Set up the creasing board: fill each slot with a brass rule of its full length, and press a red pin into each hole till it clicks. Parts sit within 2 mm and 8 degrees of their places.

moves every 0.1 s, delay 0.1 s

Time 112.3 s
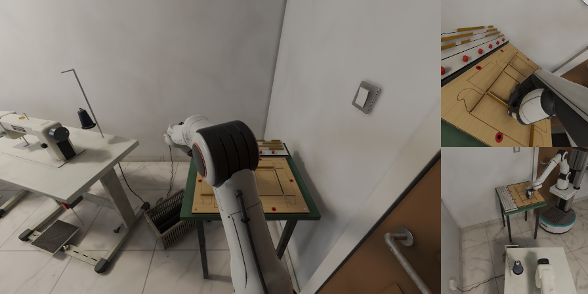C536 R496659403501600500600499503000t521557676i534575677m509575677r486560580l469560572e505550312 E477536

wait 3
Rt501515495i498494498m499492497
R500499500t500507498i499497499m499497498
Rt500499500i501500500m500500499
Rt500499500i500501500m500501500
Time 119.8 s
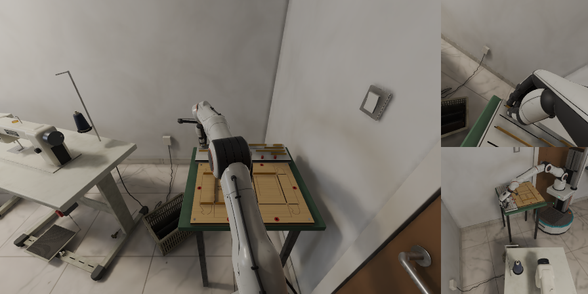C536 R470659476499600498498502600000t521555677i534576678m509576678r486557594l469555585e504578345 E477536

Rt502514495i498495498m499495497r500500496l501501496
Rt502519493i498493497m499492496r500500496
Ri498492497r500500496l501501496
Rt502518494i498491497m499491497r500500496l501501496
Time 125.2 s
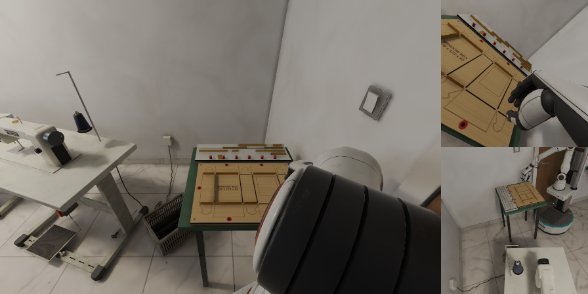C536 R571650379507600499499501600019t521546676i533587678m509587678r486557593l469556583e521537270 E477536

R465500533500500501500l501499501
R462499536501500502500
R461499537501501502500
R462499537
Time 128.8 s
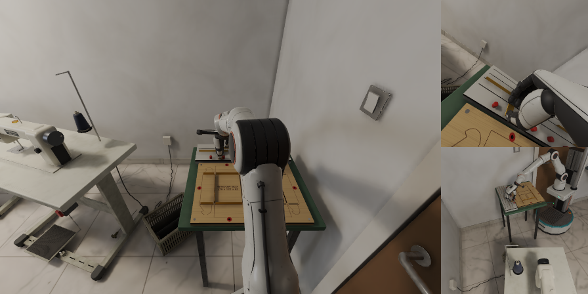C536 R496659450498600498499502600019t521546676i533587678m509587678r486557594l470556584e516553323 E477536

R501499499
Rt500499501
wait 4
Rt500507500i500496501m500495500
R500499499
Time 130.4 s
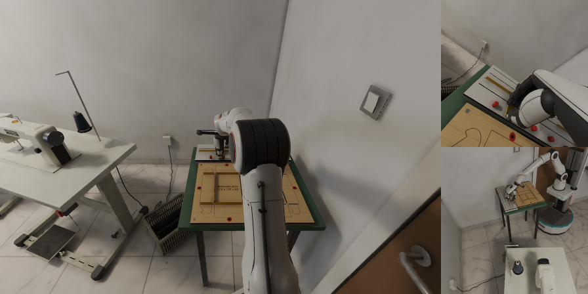C536 R496659450498600498499502600014t520547678i534579678m509586679r486557592l470556583e516553323 E477536

Rr500500496l501501497
hold
Rr500501497l500501498
hold
hold
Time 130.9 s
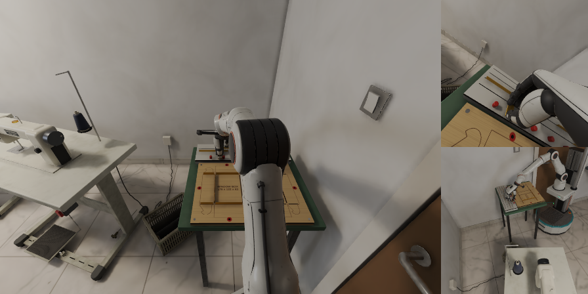C536 R496659450498600498499502600014t520547677i533579678m509586679r486558587l469557578e516553323 E477536

hold
R500499500
hold
R500498499500502500500
R499498499500504500500
R498498499500507500500
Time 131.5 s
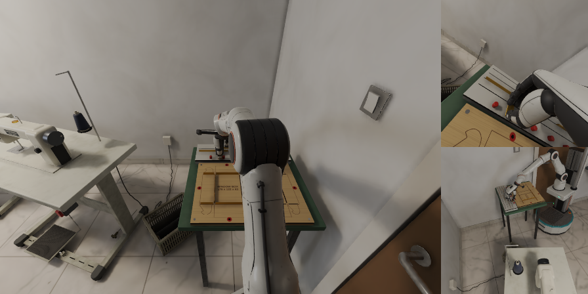C536 R495658450498600498502502600014t520547677i533579678m509586679r486558587l469557578e515553323 E477536

R497499499500510499500
R497499499500511499500
R497499499500513500500
R498499499500514500500
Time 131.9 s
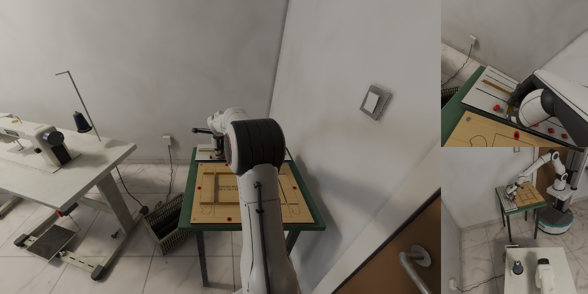C536 R495658450498600498516502599014t520547677i533579678m509586679r486558587l469557578e514554323 E477536

R497499499500515499500
R498499500500515499500
R499499500500515499500
R500500499500516499500
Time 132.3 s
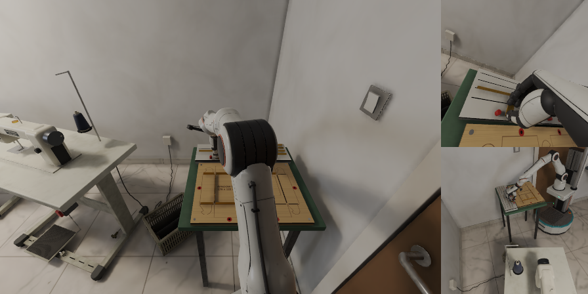C536 R494658450498600499539502592014t520547677i533579678m509586679r486558587l469557578e511555324 E477536

R500499499500516500500
R500499499500515500500
R501499500500514499500
R500499500500512499500
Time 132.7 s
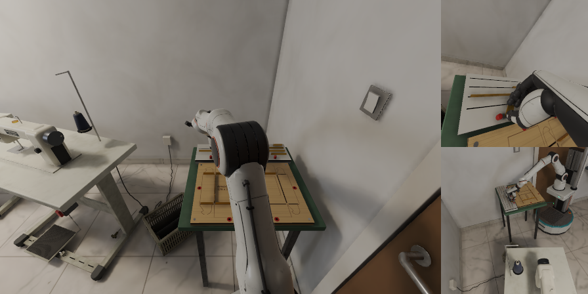C536 R494658450498600500562501579014t520547677i533579678m509586679r486558587l469557578e507558327 E477536

R500500500500510500500
R501499500500507500500
hold
hold
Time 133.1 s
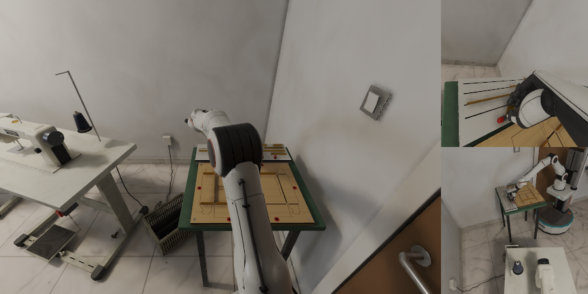C536 R494658451498600500570501572014t520547677i533579678m509586679r486558587l469557578e505560329 E477536

hold
R500499499500502500500
R500500499500504500500
R501500500500507500500
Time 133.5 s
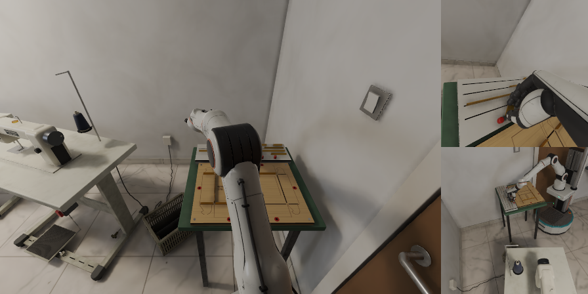C536 R494658451498600500572501569014t520547677i533579678m509586679r486558587l469557578e505561330 E477536

R501499501499511500500
R501499502500514500500
R500500501500515500500
R500500501500515500500
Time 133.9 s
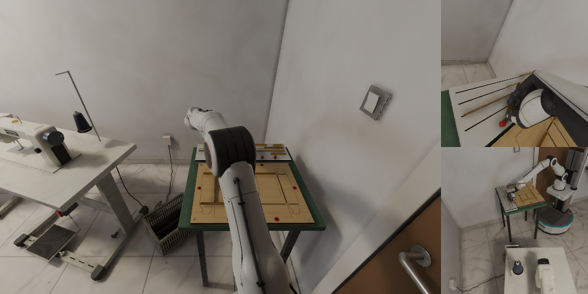C536 R494658451498600500583501556014t520547677i533579678m509586679r486558587l469557578e503564333 E477536

R499499502500515499500
R498499501499516500500
R496499502499516500500
R496499502500515500500
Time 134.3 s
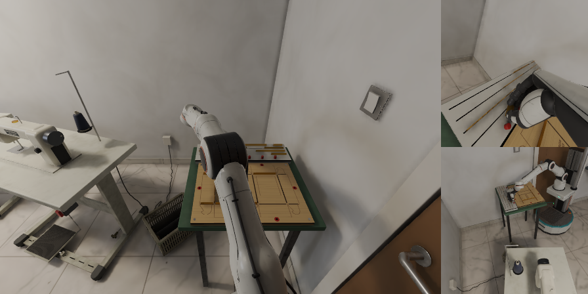C536 R492659449499600500595501531014t520547677i533579678m509586679r486558587l469557578e497575337 E477536

R495500502500514500500
R496500502500513500500
R496501502499512500500
R497500501499510500500
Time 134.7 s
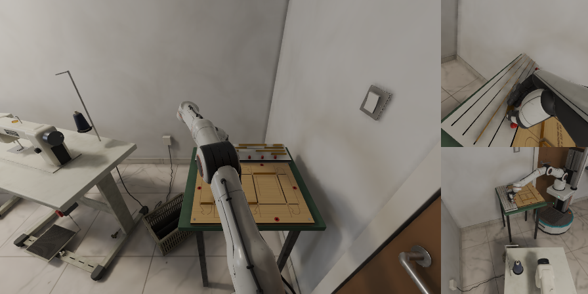C536 R492657454499600501599501513014t520547677i533579678m509586679r486558587l469557578e497581346 E477536

R499501501500506500500
R500500500500503500500
hold
hold
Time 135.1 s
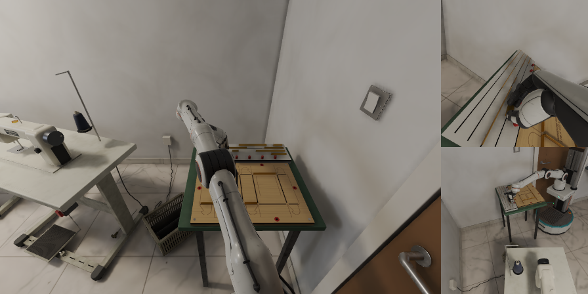C536 R489660451499600501600501504014t520547677i533579678m509586678r486558587l469557578e492593346 E477536

hold
Rt502507499m500496499r500501500
R501500499t501504499i500502500m500498499r500500503l501500502
Rt501500499i500506500m500500499r500499506l500500504
Rt501499499i500508500r500499507
Ri500506500r500500503
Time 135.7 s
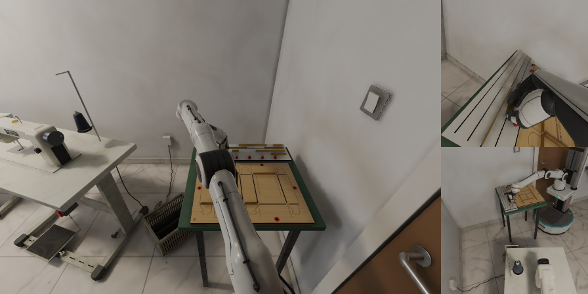C536 R489660451499600501600501504017t520547677i533584678m509587678r486557592l469557582e492593346 E477536

Rr500500502l500499502
hold
R500498499t501500500
R500496499l501499501
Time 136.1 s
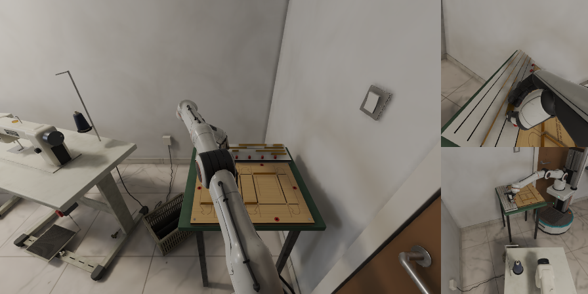C536 R489660451499600501600501504019t521546677i533587678m509587678r486557594l469556583e492593346 E477536

R501492499
R501489499
R501486499
R501487499
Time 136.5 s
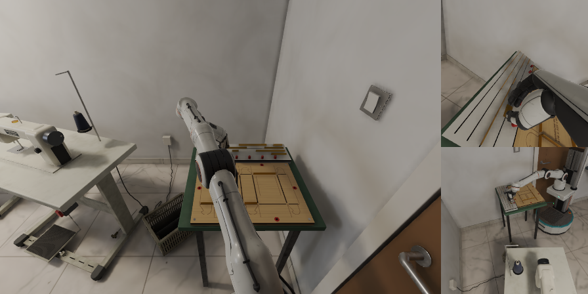C536 R492654455499600501600501505019t521546677i533587678m509586678r486557594l470555584e495591350 E477536

R501488499
R500492499
hold
hold
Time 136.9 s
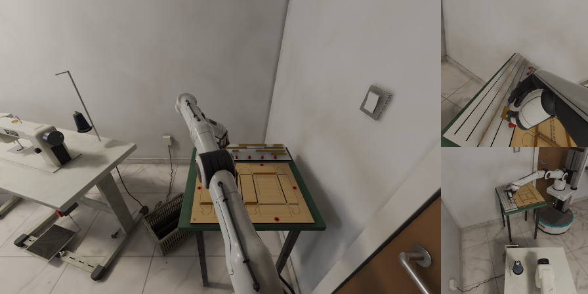C536 R492650455499600501600501505019t521546677i533587678m509586678r486557594l470555584e495591350 E477536

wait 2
Rt500498500i500503501
Rt499485503i499518504m498490491
Rt499464504i495540504m498474466
Rt500450500i491550499m499476444
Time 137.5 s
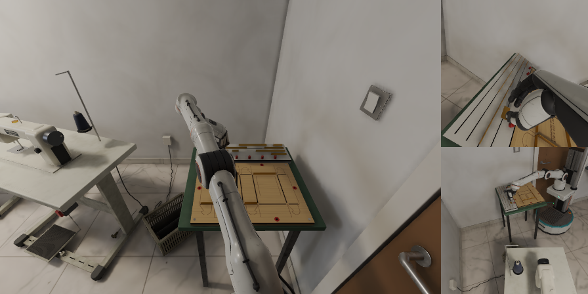C536 R491651455499600501600501505031t521537679i533599681m508579671r486557594l470555584e495592350 E477536

Rt501455495i491541494m501488448
Ri493521494m501501466
Rm501502485
Rt500496499
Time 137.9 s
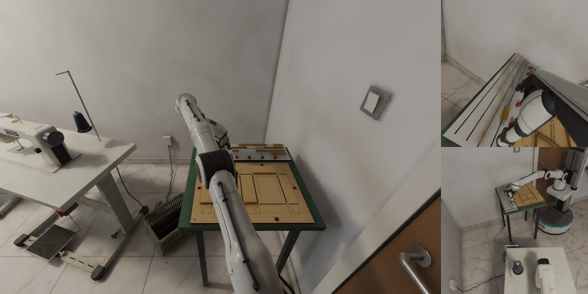C536 R491650455499600501600501505095t521486676i522645677m508561609r486557594l470555584e495592350 E477536

hold
Rm500500499
hold
Rt500510502i499495501
R501499499500498500500t500516502i499489501
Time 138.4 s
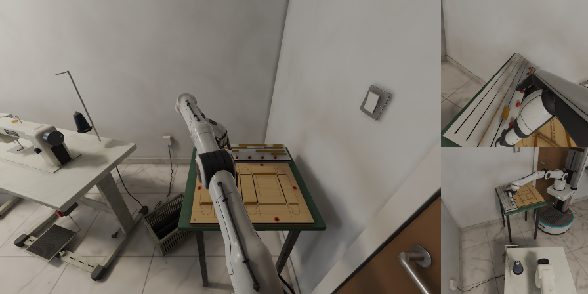C536 R491651455499600501600501505097t521484675i522645677m509562606r486557594l470555584e495592350 E477536

R501499499500495500500t500515501i500490500
R501499499500492500500t500510500i500493499
R501499500501489500500t500509499i500493499
R500498500501486499500t500511500i500490500
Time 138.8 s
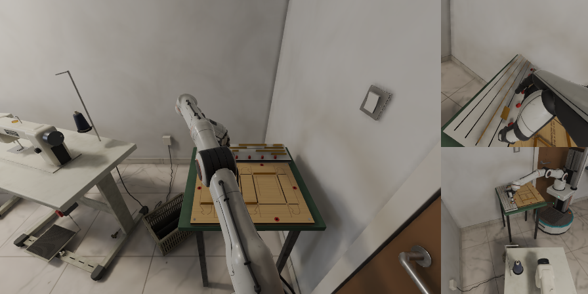C536 R492651455499600500599501514072t521503677i521631678m509562606r486557594l470555584e496583347 E477536

R500498500501485499500t500511500i500489500
R500499500501485500500t500511500i500489500
R501499500501485500500t500509498i500489497
R500498500501485500500t500509495i500489490
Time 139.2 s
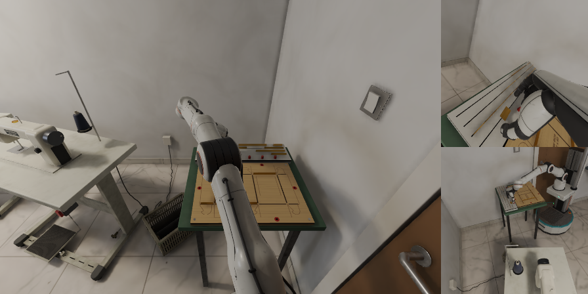C536 R490653452500600500593500536051t521516677i521617678m509562606r486557594l470555584e496575337 E477536

R500498500501485500500t500509488i501488481
R501498500501485500500t501509483i502490482
R501499501501484500500t500504489i501497491
R500499501501484500500t501503491i501498497
